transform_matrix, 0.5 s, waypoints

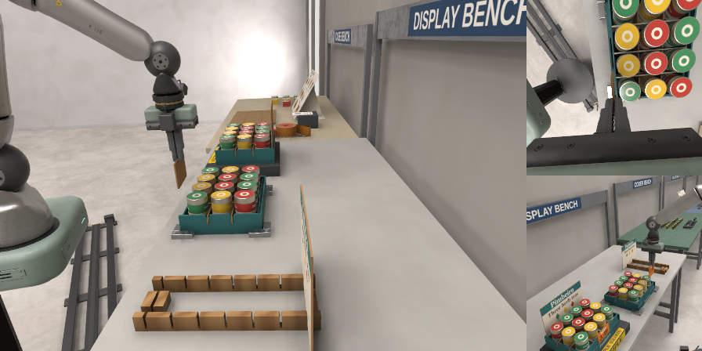R 426 6 192, 1 5 -100, 97 -26 0, 2. Base. Camera 467 -835 449, 18 91 -36, 98 -21 -5
matrix: 0.258 0.966 0.015 0.426 0.965 -0.259 0.051 0.006 0.053 0.001 -0.999 0.192; gripper: 0.002
base: 0.000 0.000 0.000

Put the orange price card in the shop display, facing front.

matrix: 0.258 0.966 0.015 0.440 0.964 -0.258 0.063 0.073 0.065 -0.001 -0.998 0.131; gripper: 0.000
